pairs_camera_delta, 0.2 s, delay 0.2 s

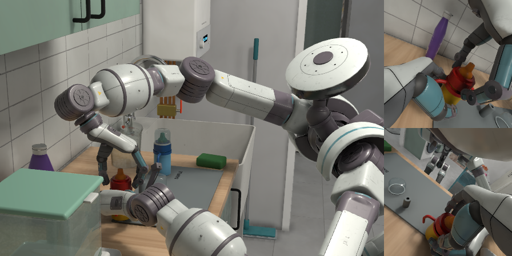R -198 143 1532, -1 96 28, 100 3 -5, 64, tips 21 16 153, 34 100 154, 9 100 155. L -201 217 1548, 3 25 97, 100 2 -4, 50, tips 22 -21 153, 31 -92 155, 6 -93 155. Base. Camera 712, 2 -96 -29

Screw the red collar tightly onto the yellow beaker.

R: position x=+1 y=+0 z=-1 rotation rx=+0.8 ry=-22.8 rz=-6.6 grip=+1 thumb thumb_x=+0 thumb_y=+0 thumb_z=+0 index index_x=+0 index_y=+0 index_z=+0 middle middle_x=+0 middle_y=+0 middle_z=+0 | L: position x=+0 y=+0 z=+0 rotation rx=+0.0 ry=+0.0 rz=-0.1 grip=-15 thumb thumb_x=+3 thumb_y=-34 thumb_z=-8 index index_x=+0 index_y=+21 index_z=-5 middle middle_x=+1 middle_y=+12 middle_z=-3
